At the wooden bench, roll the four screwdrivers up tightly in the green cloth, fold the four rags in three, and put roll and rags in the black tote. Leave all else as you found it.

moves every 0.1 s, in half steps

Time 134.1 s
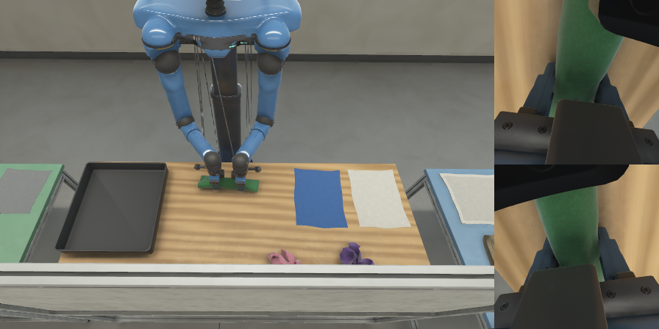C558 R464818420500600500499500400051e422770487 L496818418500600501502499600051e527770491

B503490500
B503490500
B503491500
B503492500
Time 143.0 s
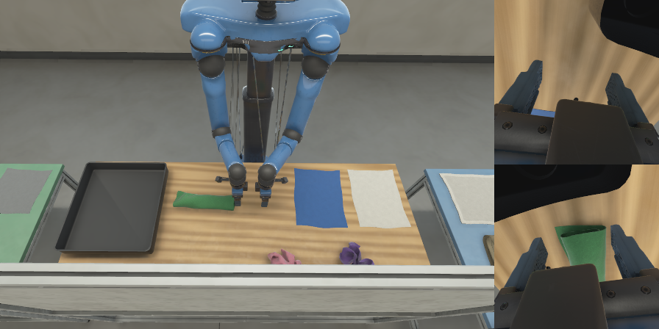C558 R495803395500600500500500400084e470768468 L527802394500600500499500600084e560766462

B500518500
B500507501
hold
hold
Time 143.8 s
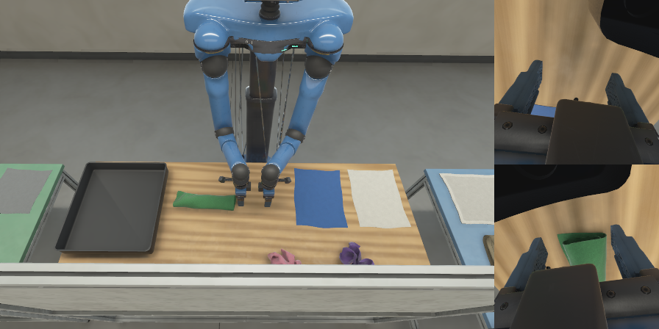C558 R498803395500600500501500400084e475768468 L529802394500600500499500600084e564766462

hold
hold
hold
R494492500496500500500 L504496490500500500497
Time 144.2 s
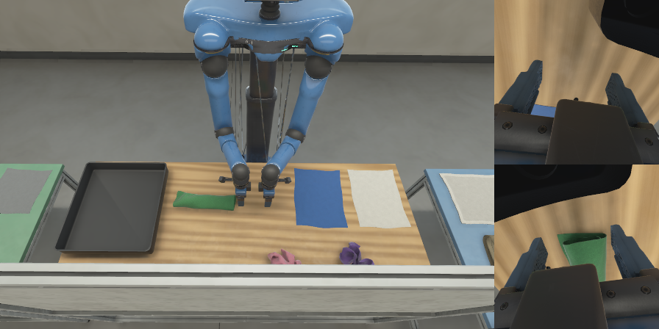C558 R497803395500600500501500400084e475768468 L529802394500600500499500600084e565766462

R490480498490500500500 L512492476498500500500
R480464494480500500500 L524488452496500500500
R470450492472500500500 L532484434494500500500
R466444490470500500500 L534480424494500500484
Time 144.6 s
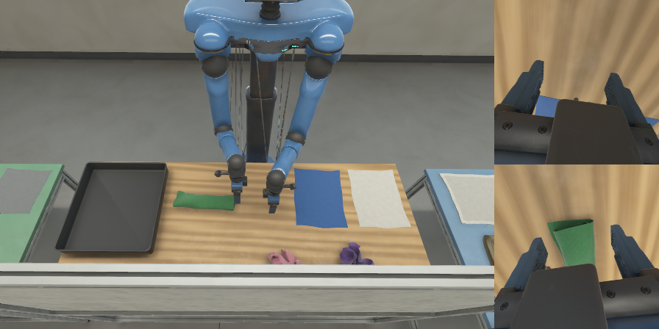C558 R492794394500599483501483401084e473769473 L535799382500600497499503600074e564764456

R466444490470500500500 L534480424494500500479
R464444490470502500500 L534480424494500500500
R466442490470500500500 L536480424494500500493
R466442490468500502500 L536478424494502500500
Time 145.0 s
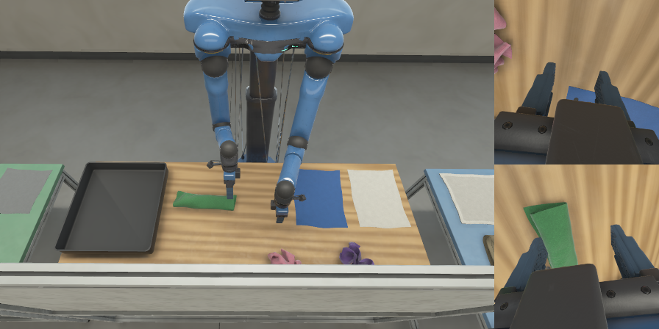C558 R485782391501592461500461408084e471770480 L543795365500600493500507600053e564759444

R466444490468502502500 L534478424494502500493
R466444490470500500500 L534480424492500500500
R466444490470500500500 L534480424492500500492
R466444490468500500500 L534480424494500500500
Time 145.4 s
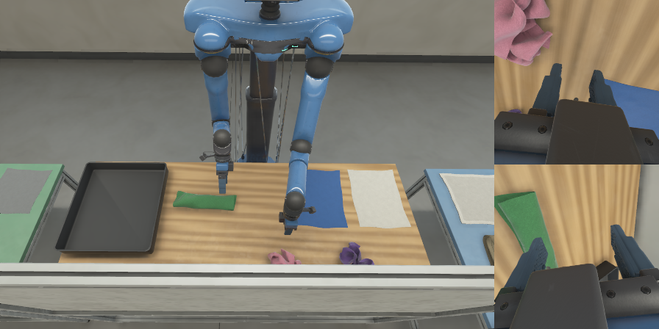C558 R477769389500580440500440420084e469770487 L550791348500599489500511599038e566752432

R468446492470500500500 L534480428494500500500
R476460494478500500500 L526484446
R486474496486502500500 L514490468496500498500
R494488498 L506494486
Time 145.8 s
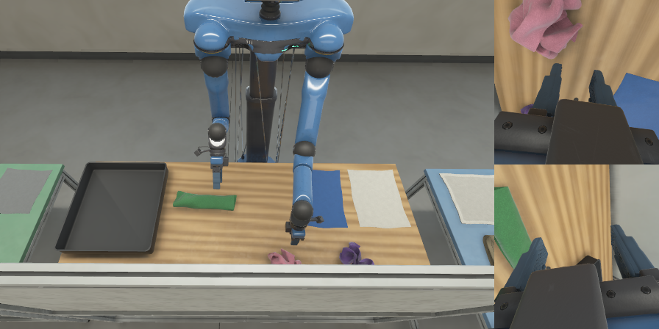C558 R473762388500571430500430429084e469770492 L555788338500599486500514599038e567744424

R498496500498500500500 L502498498498500500497
L500498500500500500497
hold
hold
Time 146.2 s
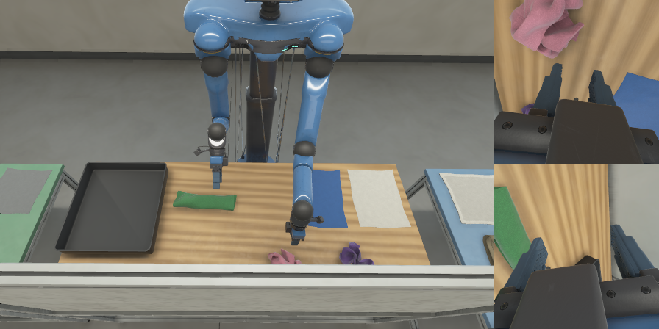C558 R473761388500571429500429429084e469770492 L555788338500599486500514599035e567744423

hold
hold
hold
R500504500 L500504500
R500516500e500518500 L500516500e500518502
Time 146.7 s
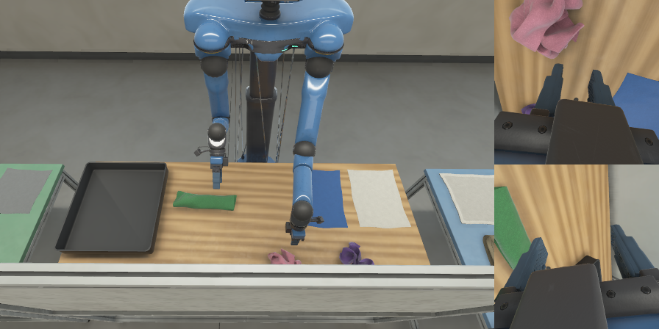C558 R473762388500571429500429429084e469770492 L555789338500599486500514599035e567744423

R500532502e500536500 L500534500e500536502
R500546500e500544502 L500546500e502546502
R500552498e500542508 L500552500e502546502
R500548500e500540506 L500548500e502544502
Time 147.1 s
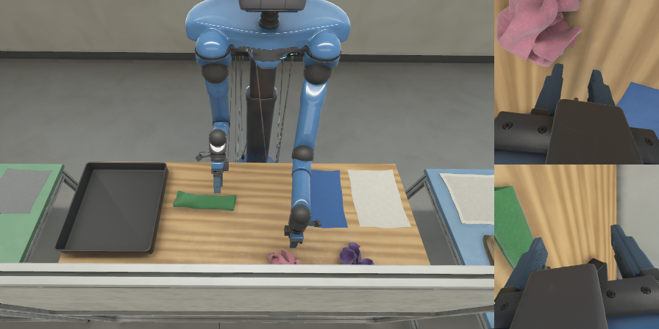C558 R473773388500571429500429429084e469778493 L555799338500599486500514599035e567753424

R500540502e500540502 L500540502e500542502
R500534502e500540496 L500532502e500540500
R500522500e500538488 L500522500e500536498
R500506500e500520490
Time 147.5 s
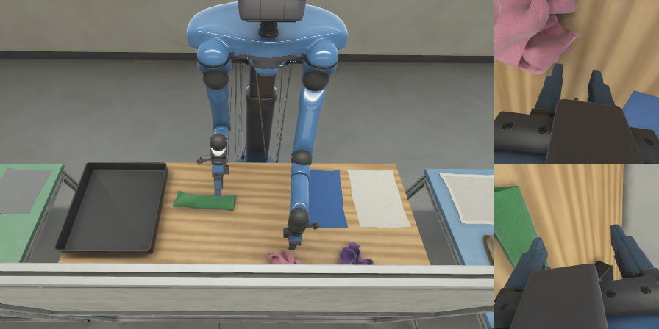C558 R473779388500571429500429429084e469787492 L555806338500599486500514599035e567761423

hold
hold
hold
L500500502
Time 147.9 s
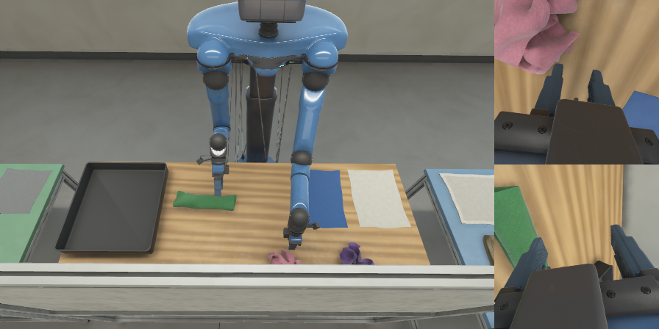C558 R473779388500571429500429429084e469787492 L555805338500599486500514599035e567762423

L500500502500498502500
L500500500500494502500
L500500500500486500500
L500500500502476502500
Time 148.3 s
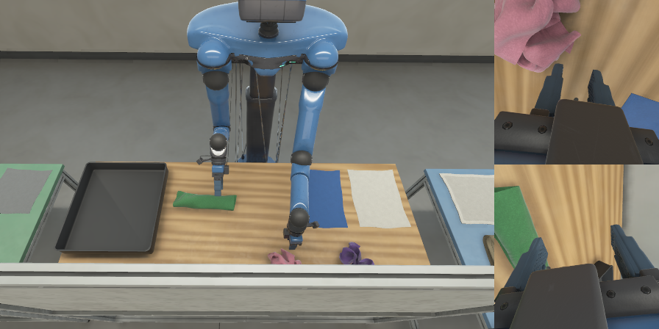C558 R473779388500571429500429429084e469787492 L555805338501599487492513599035e567762423

L500500500502470504497
L500500498502468502500
L498500498502468502500
L498500500502468502500
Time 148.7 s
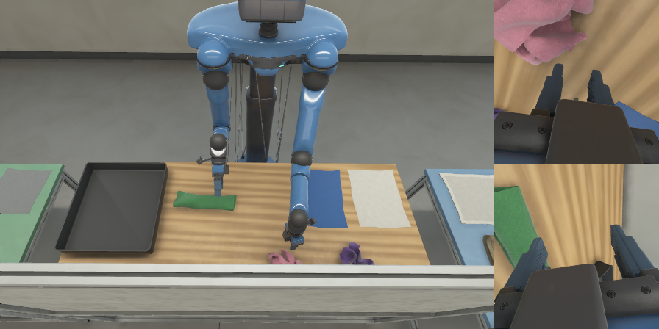C558 R473779388500571429500429429084e469787492 L555805337501599488468512594032e567760422

L498502500502468504496
L498502498502468504500
L498502498502468502500
L498500498502468502500
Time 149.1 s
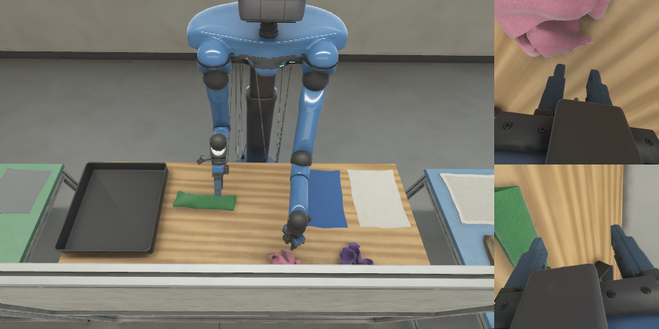C558 R473779388500571429500429429084e469787492 L554806337502600490446509584030e566759421

L498500498502468504500
L498502496502468504500
L498502496504468502497
L496502498504468502500
